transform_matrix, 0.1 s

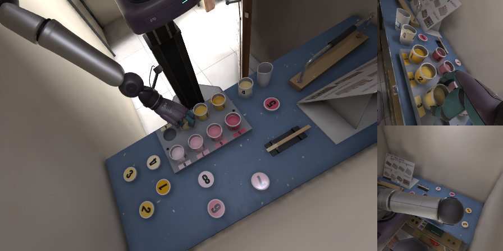R 371 -109 79, 0 0 -100, 78 63 0, 47, tips 15 15 124, 24 77 126, 6 77 125, -10 42 56, -22 42 51. Base. Camera 733 -88 697, -47 -2 -88, 43 87 -25
matrix: -0.628 0.778 0.004 0.371 0.778 0.628 -0.001 -0.109 -0.003 0.002 -1.000 0.079; gripper: 0.047; thumb: 0.015 0.015 0.124; index: 0.024 0.077 0.126; middle: 0.006 0.077 0.125; ring: -0.010 0.042 0.056; little: -0.022 0.042 0.051
base: 0.000 0.000 0.000

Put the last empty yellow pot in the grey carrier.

matrix: -0.628 0.778 0.004 0.371 0.778 0.628 -0.001 -0.109 -0.003 0.002 -1.000 0.072; gripper: 0.033; thumb: 0.017 0.044 0.118; index: 0.022 0.061 0.123; middle: 0.006 0.063 0.122; little: -0.021 0.041 0.051
